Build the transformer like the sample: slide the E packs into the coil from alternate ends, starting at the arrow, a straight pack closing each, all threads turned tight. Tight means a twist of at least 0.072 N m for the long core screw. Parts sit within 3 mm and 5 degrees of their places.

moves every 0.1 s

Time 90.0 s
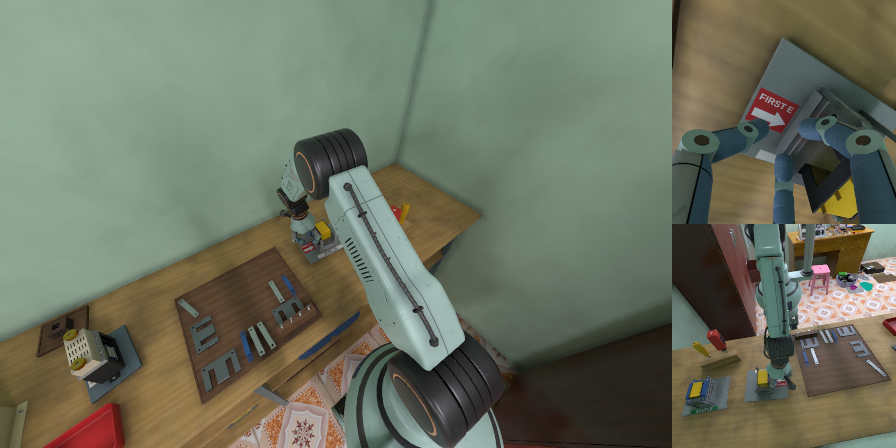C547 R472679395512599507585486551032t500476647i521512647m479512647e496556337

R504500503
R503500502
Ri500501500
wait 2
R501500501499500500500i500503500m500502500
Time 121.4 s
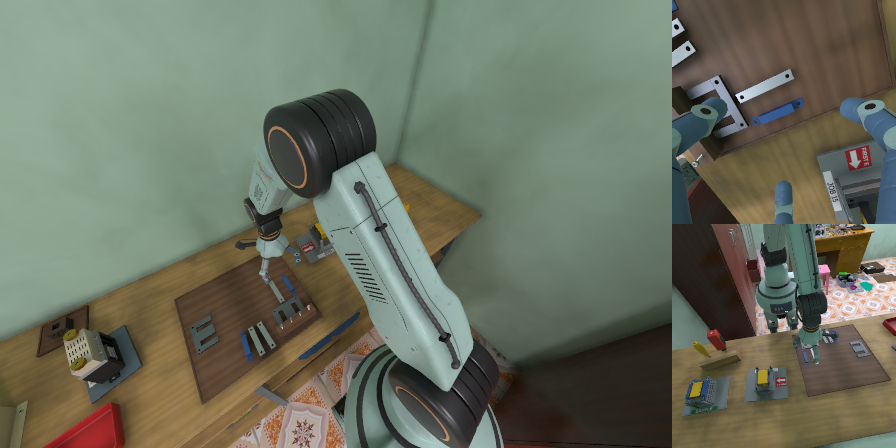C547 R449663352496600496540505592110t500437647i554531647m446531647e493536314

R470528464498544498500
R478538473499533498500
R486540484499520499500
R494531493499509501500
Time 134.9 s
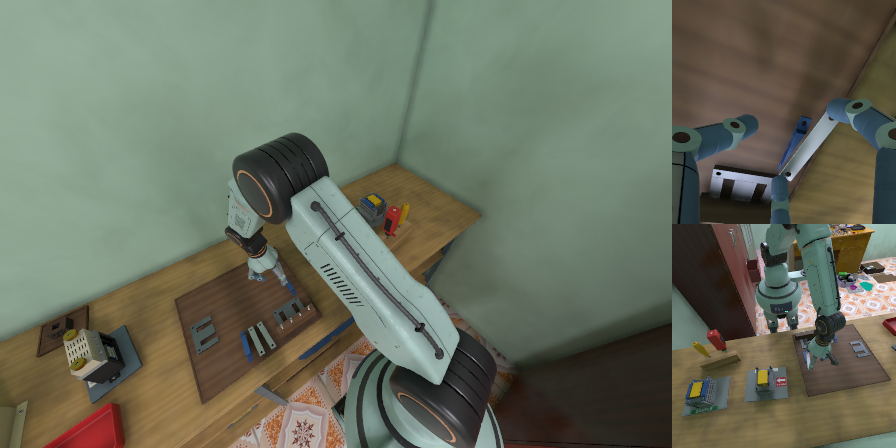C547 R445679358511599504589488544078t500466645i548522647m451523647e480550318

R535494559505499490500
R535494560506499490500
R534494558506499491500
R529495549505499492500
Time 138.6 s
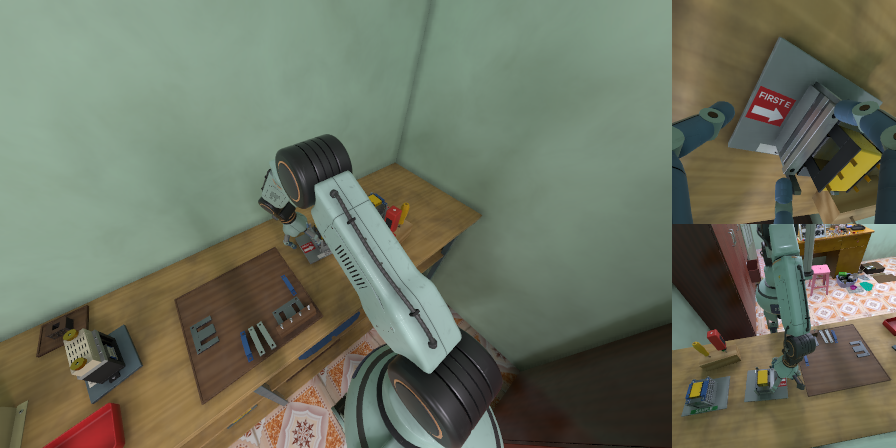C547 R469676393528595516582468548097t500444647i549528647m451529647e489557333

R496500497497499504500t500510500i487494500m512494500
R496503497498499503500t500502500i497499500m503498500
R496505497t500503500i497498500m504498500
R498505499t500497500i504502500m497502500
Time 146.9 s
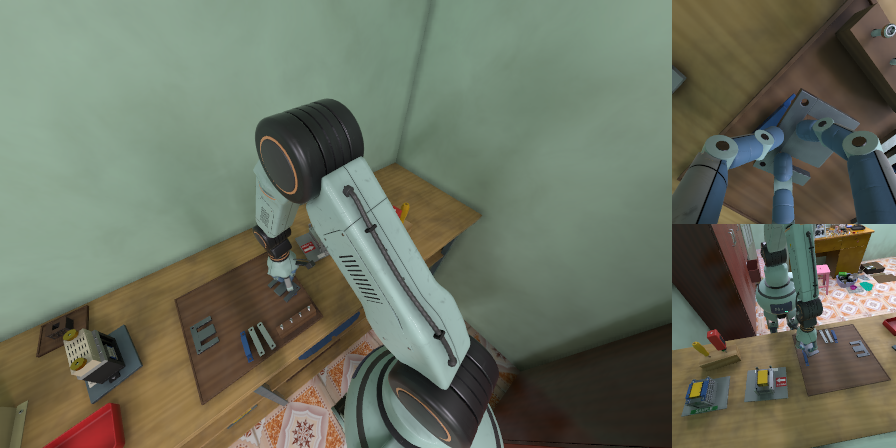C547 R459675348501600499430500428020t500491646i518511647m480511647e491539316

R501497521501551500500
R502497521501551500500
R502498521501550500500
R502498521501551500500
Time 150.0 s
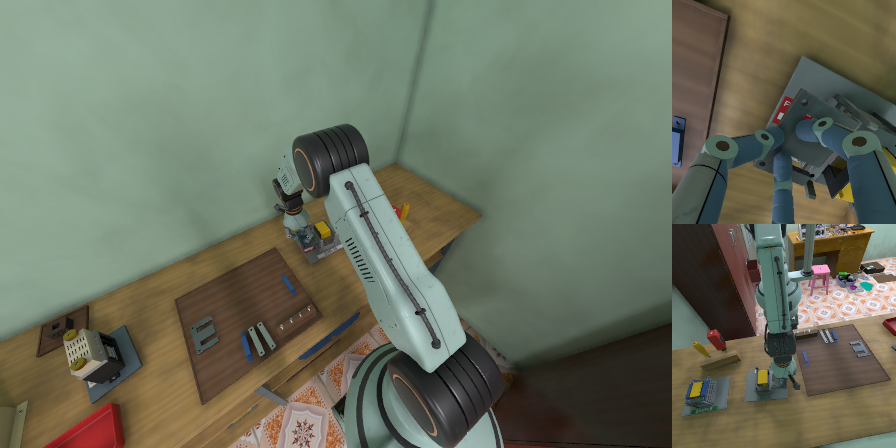C547 R465673392505600501589496546020t500491646i518511647m480511647e496554335

R501499502
R502500503
R504500503
R506499503501498500500
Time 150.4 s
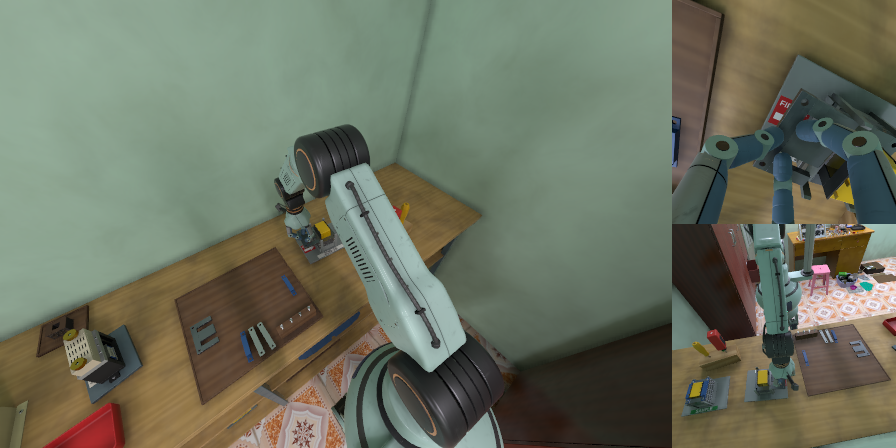C547 R466673393505600501589496546020t500491646i518511647m479510647e497554336

R507498503
R507499503500498500500
R507499503
R508499504500498500500
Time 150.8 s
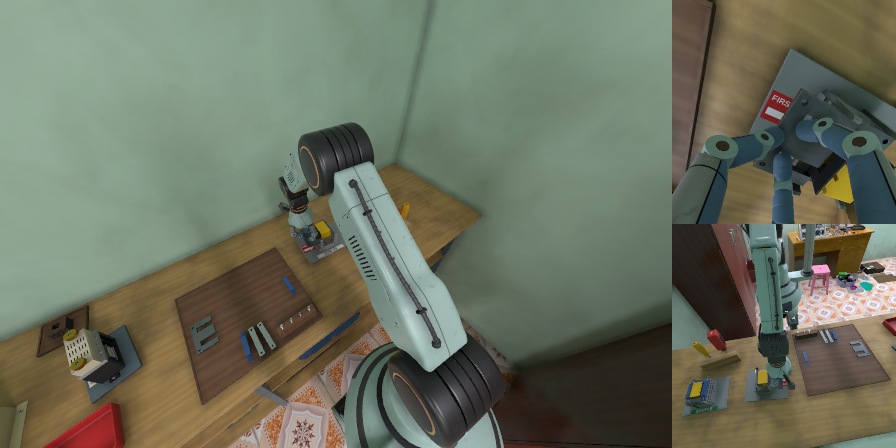C547 R469673394504600501588496548020t500491646i518511647m480510647e498554336

R510499504500497500500
R511499504
R510500504500498499500
R507499503
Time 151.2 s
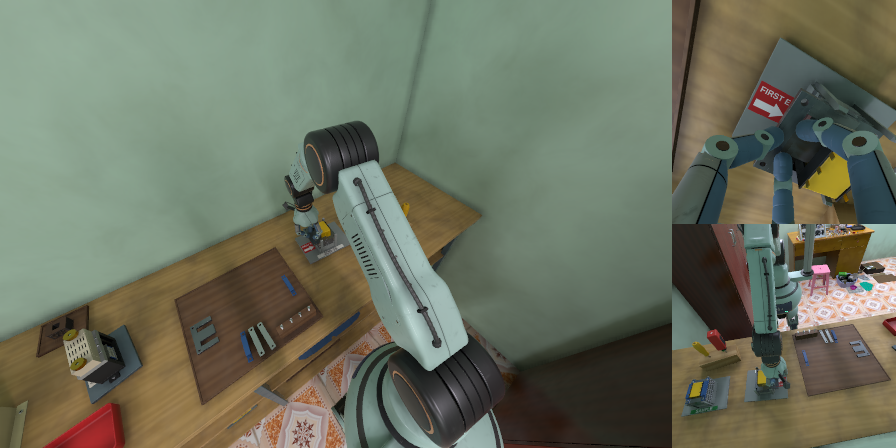C547 R473673396504600501586496551020t500491646i518511647m480511647e500553337

R503500501t500517489
Rt500510493i482490490m519490490
R500500500t500495498i494497496m508497496
Rt500485501i502502500m499502500
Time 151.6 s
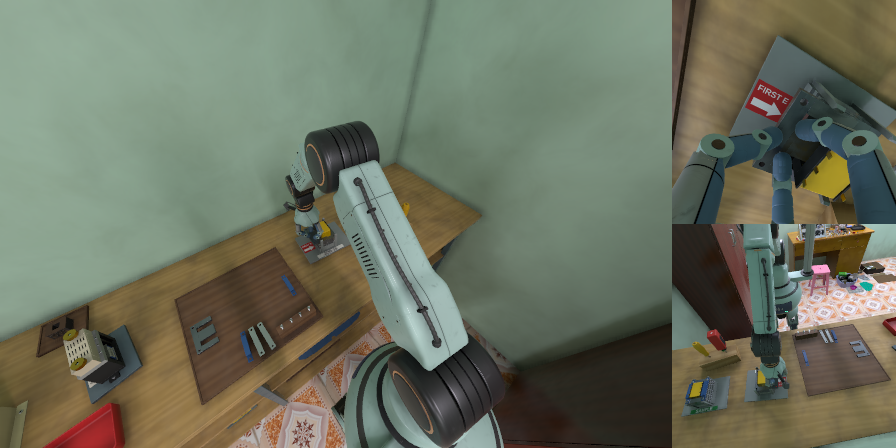C547 R474673396505600501586495551021t500488644i519509646m480509646e501553338

Rt500484502i504503500m498503500
Ri504504501m498504501
Ri503502500
Rt500499500i501501500m499501500
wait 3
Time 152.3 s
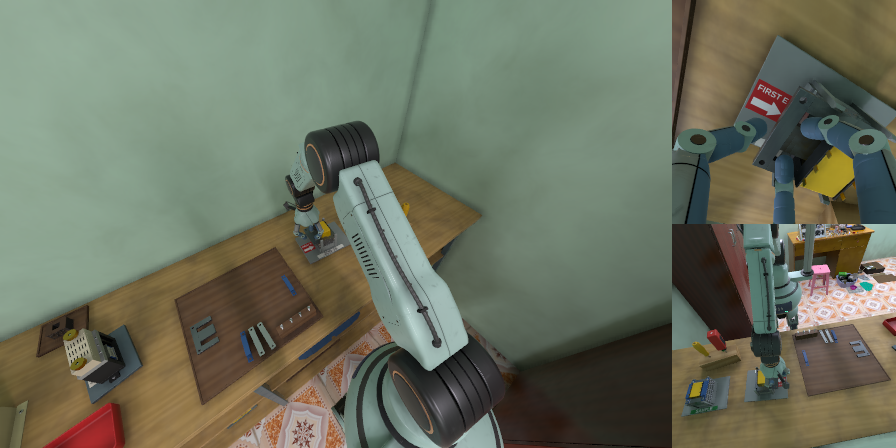C547 R474673396505600501586495551036t500474647i522513647m478513647e500553338

R500498500
R500496500
R499494500
R497494498501500500500t500501500i499500500m501499500
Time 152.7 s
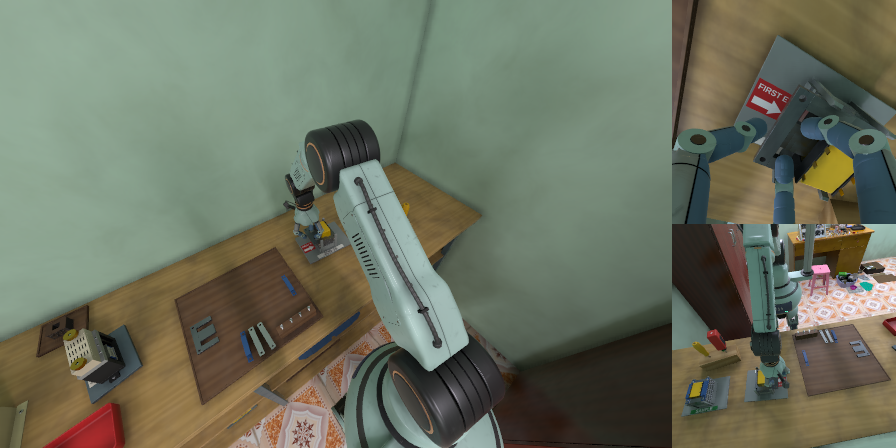C547 R474671396505600501586495551036t500474647i522513647m478513647e501553337

R488497493503500497500t500505498i495497498m505497498
R481502488505500493500t500501500i499500500m500499500
R482506488503500494500t500504499i495497498m505497498
R487507492t500499501i501500501m499500501
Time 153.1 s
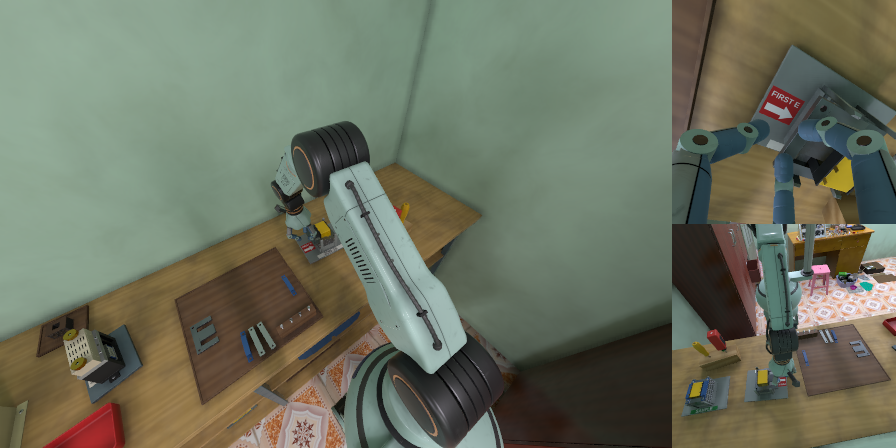C547 R468672392511599506585487551030t500477646i520512646m480511646e496552334

R494509497
R498510499
R502507501
R505502503
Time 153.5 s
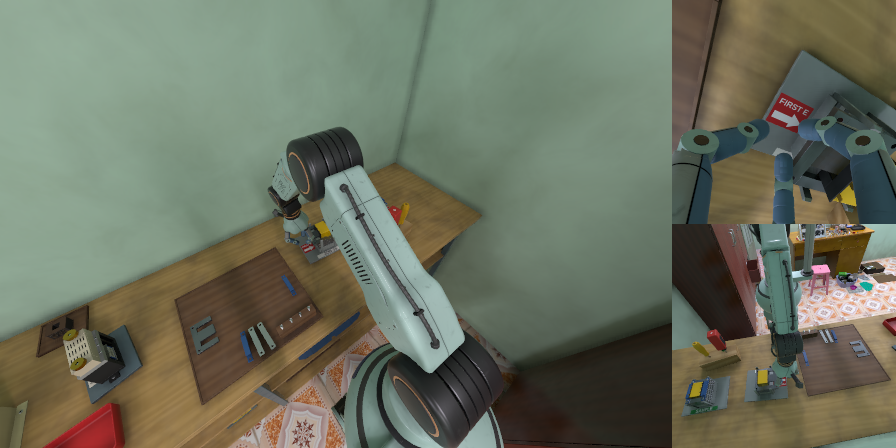C547 R467675392512599506585487551031t500476647i520511646m480511646e494555335

R508499505
R509498505
R510499506i500501500m500501500
R509499506
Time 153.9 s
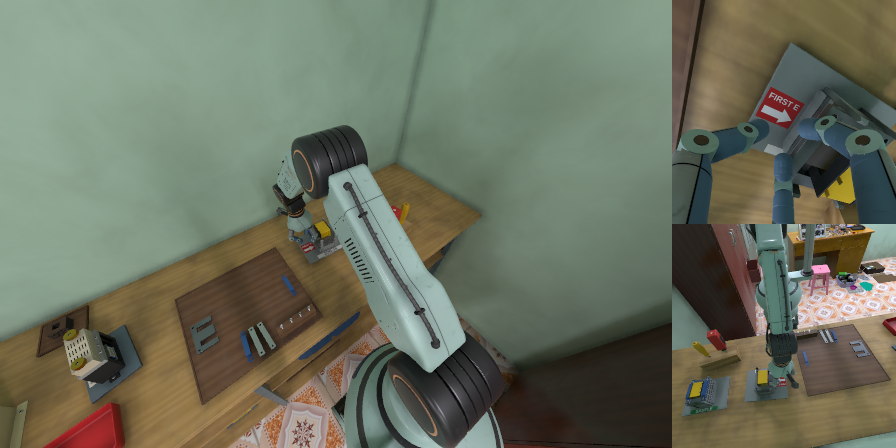C547 R470675394512599506585487551031t500476647i521511646m479511646e496554336

R508499505
R506499503i500502500m500502500
R504500502
R503500502
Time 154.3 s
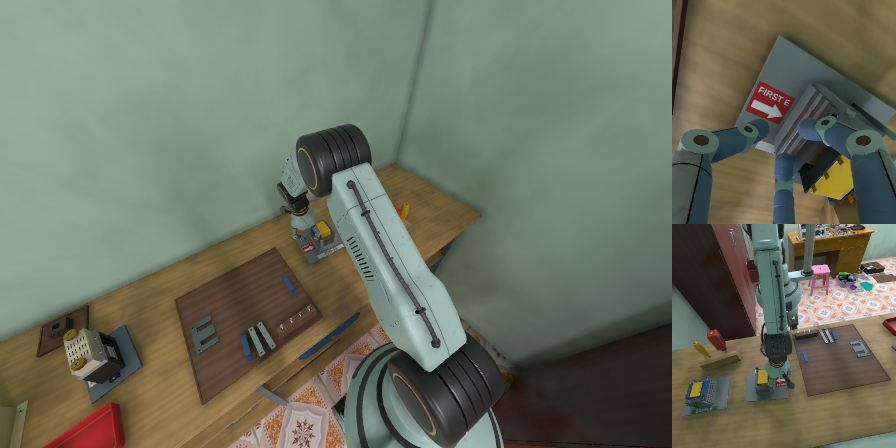C547 R473674395511599506585487551031t500476647i520512646m480512646e497554336

hold
Ri501502501m499501501
hold
hold
R496497498m499502500
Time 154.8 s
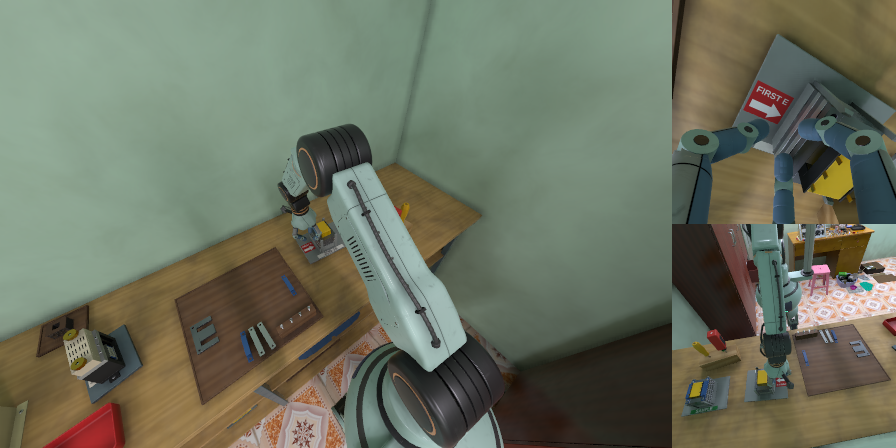C547 R473674395512599506585487551032t500476647i521512647m479512647e497554336

R493494496t500494500i506505501m494505500
R493495495500499500500t500482500i516509500m485509500
R496498495500497500500t500472500i524513500m476513500
R496500490499489499500t500468500i528515499m472515500
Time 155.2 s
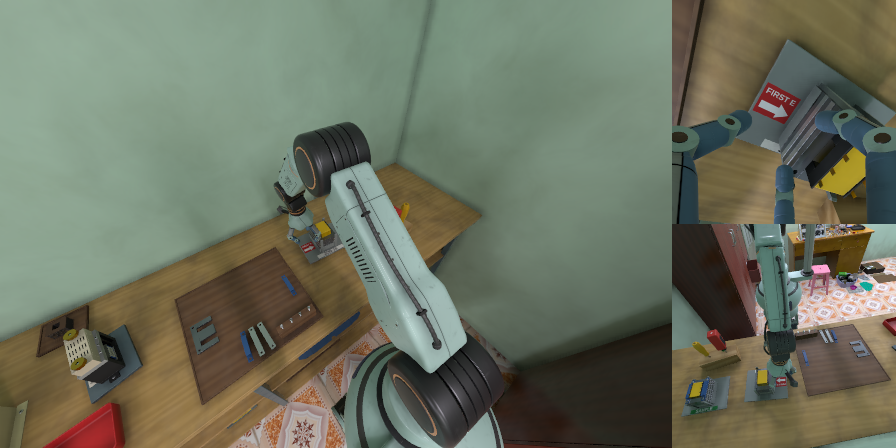C547 R471673393511599506583487554074t500454647i538523648m462523647e497553335

R495501481497479499500
R492503470496466499500
R491505462495456498500
R490505458494451498500
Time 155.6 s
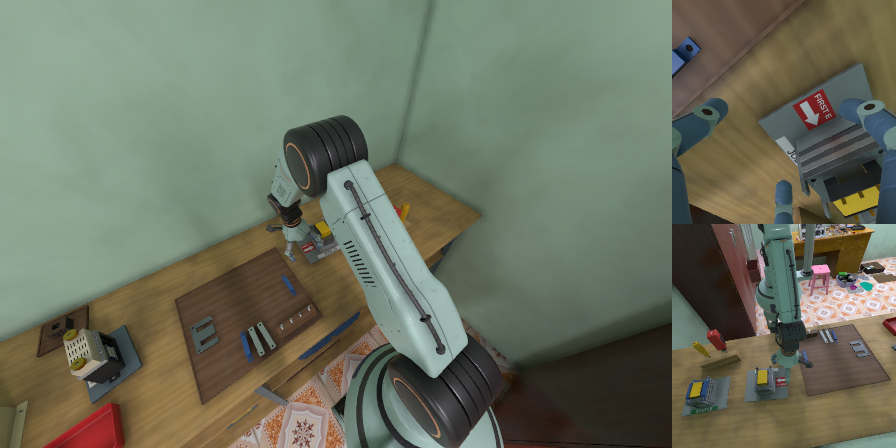C547 R467674379510599506542490590108t500438647i554531647m446531647e494548330

R490506457494450498500
R490505458494450498500
R489505457494449498500
R489505457494450499500
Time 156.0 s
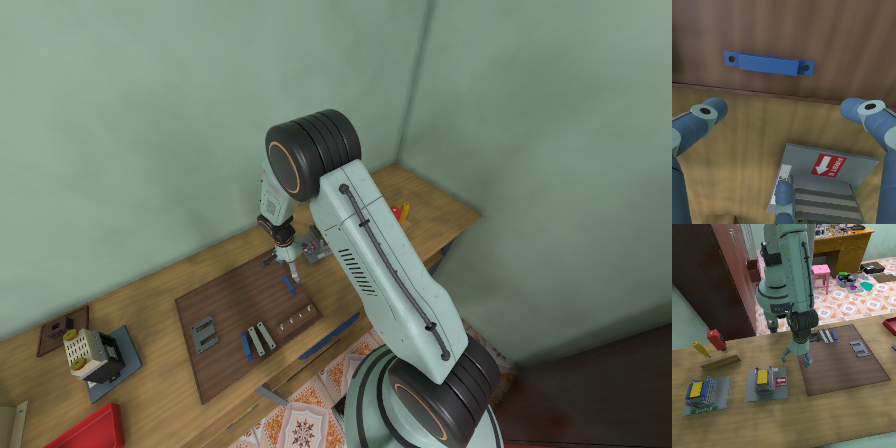C547 R463677361509599505468498595109t500437647i554531646m446531647e491544322

R490506457495450499500
R490506457495449499500
R489506457495449499500
R489505458496450499500
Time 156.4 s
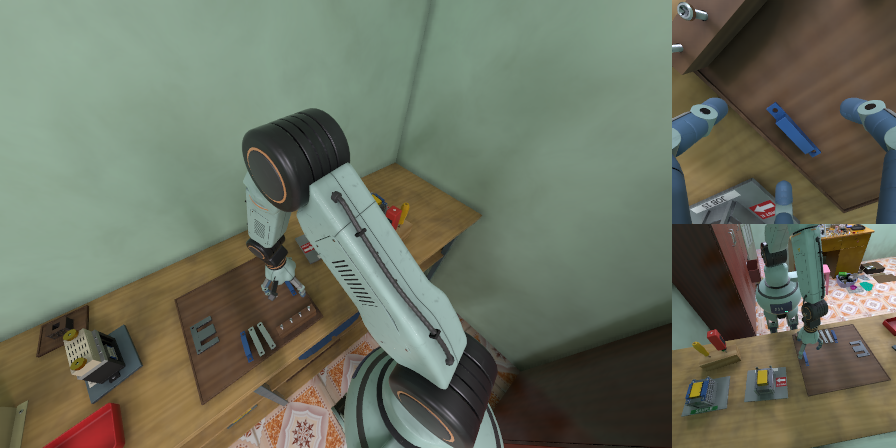C547 R458679342507600504412504547109t500437647i554531646m446531647e487541315

R490505458496450499500
R490505457496450499500
R490506457496451499500
R490506458497452499500
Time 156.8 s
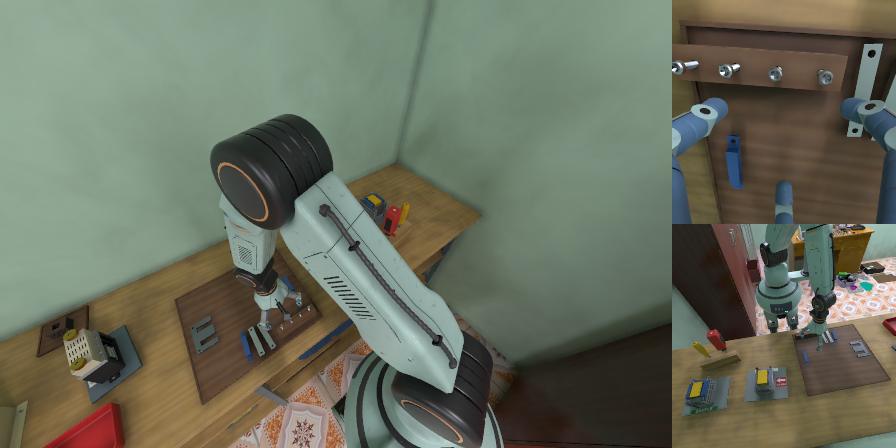C547 R454681324505600503404506474109t500437647i554531646m446531647e482540307

R491505463497456500500
R493503472497467500500
R496502483498480500500
R499501492499491500500
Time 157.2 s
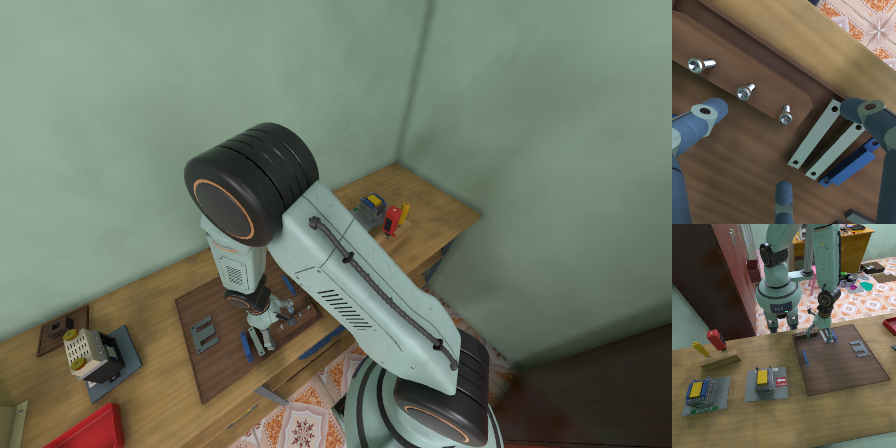C547 R451683314504600502423505436109t500437647i554531646m446531647e478540301

R500501498
R500500500500500500500
hold
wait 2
R500502501
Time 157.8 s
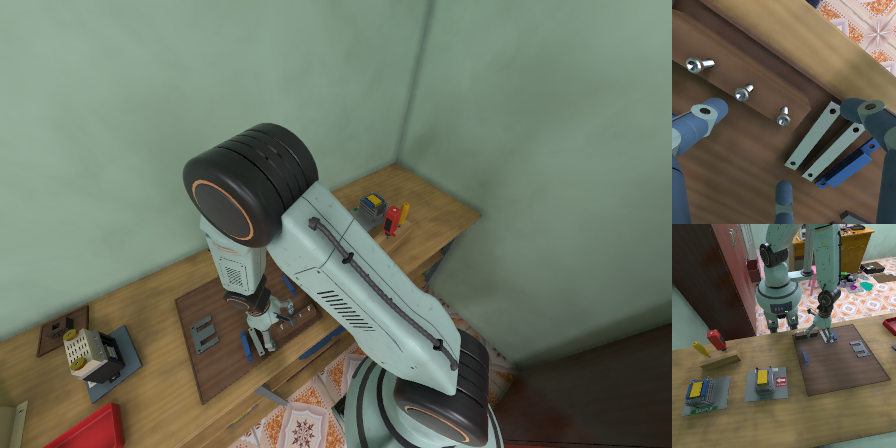C547 R452683313504600502423505436109t500437647i554531646m446531647e478540300

R500504501500499500500
R500508500
R500510500
R500509500
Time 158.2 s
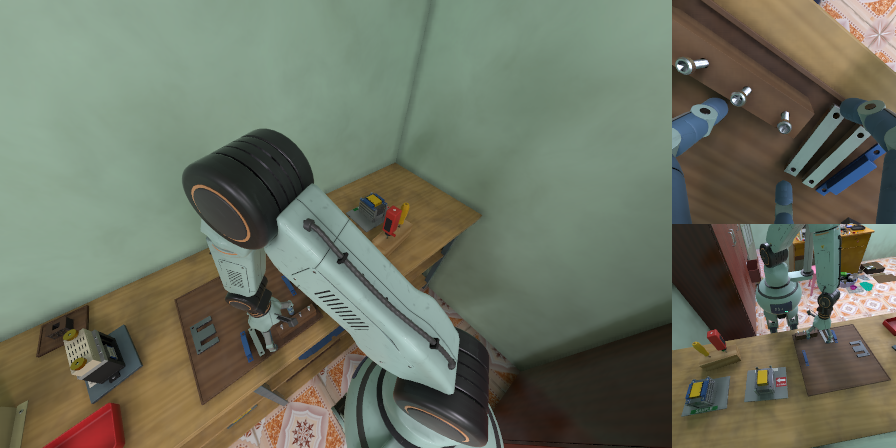C547 R452686313504600502424505435109t500437647i554531646m446531647e476542301

R500507500t500507500i494497500m504498500
R500505500500499501500t500513500i489494500m510495500
R500503500i489494500m510495500
R500502500500500500500i489494501m510494500
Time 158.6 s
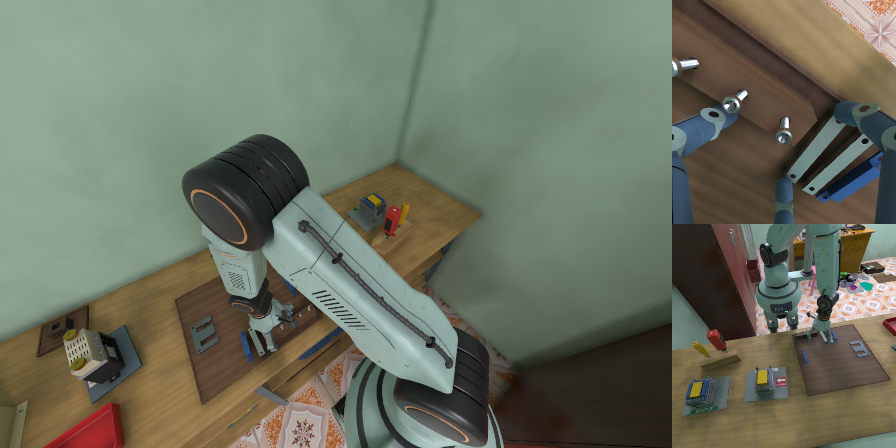C547 R451688313503600502425504434094t500448647i549528646m451528647e475543302

Rt500503500i499500501m501500500
Rt500503500i499501500m500501500
Rt500505500m500501500
R501501501i500501500
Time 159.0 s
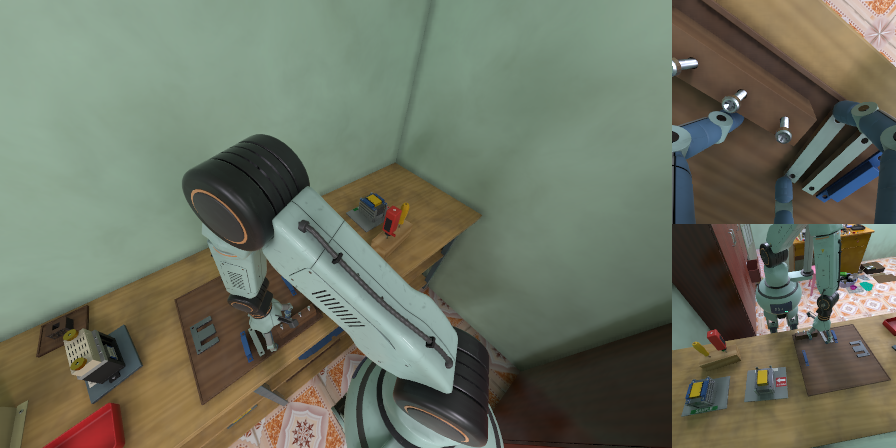C547 R451688313503600502424504435091t500453647i549528646m451528647e475543302

Rt500505500
R500500500t500501499i497499500m502499500
Rt500504499i492495500m507495500
R500500500t500507498i487492499m513492499
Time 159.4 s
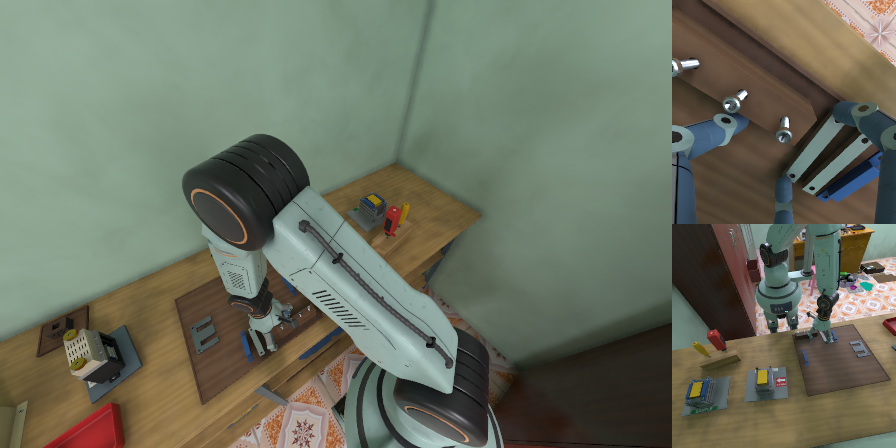C547 R451688313503600502424504435086t500458646i549527646m451527647e475543302

R500499500t500509499i485492499m515492499
R500498500
R500497500
R500494500
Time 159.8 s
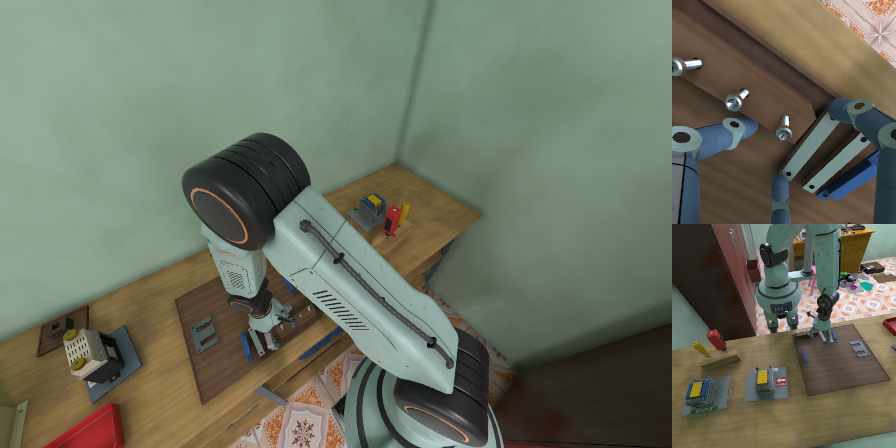C547 R452687313504600502424504435079t500466645i549523646m451523647e475543302

R500488501
R501474503
R504460507
R512451521499502502500
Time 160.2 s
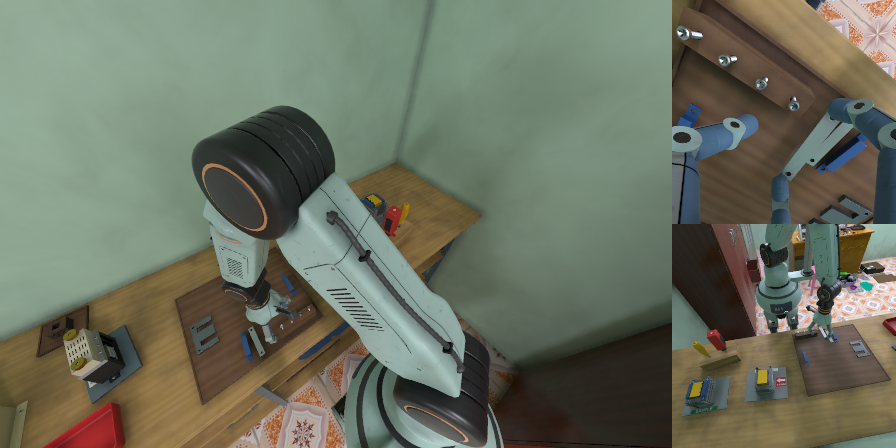C547 R453674316503600502424504435079t500466645i549523646m451523647e483535299

R521453537498503503500
R528465551497503504500
R532481558497504504500
R534492562498504504500
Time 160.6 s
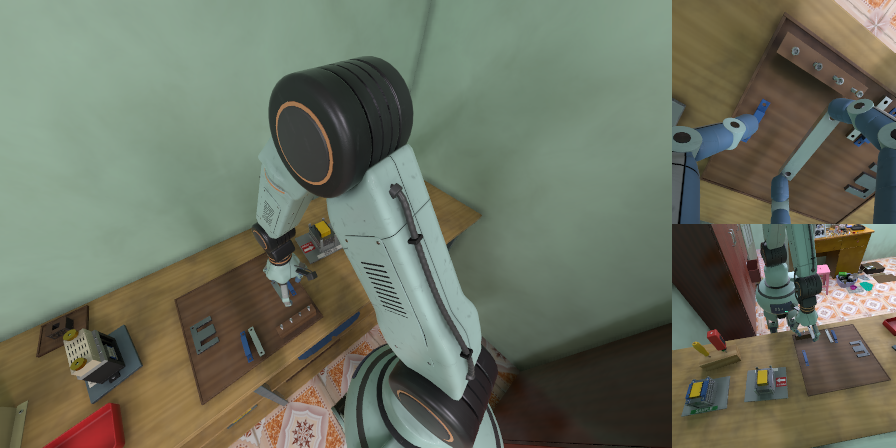C547 R465661338496600498421496439079t500466645i549523646m451523647e500526304

R534498562498504504500
R534501562497504504500
R534501563497504504500
R534501562498504504500
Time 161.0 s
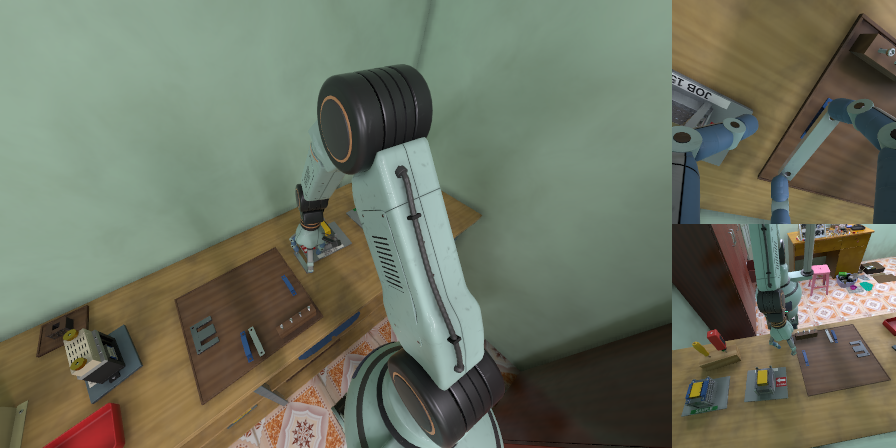C547 R479661364489599493418487445079t500466645i549523646m451523647e509530318

R534501560498504504500
R534501560498504504500
R534501561497504505500
R534501561497504505500
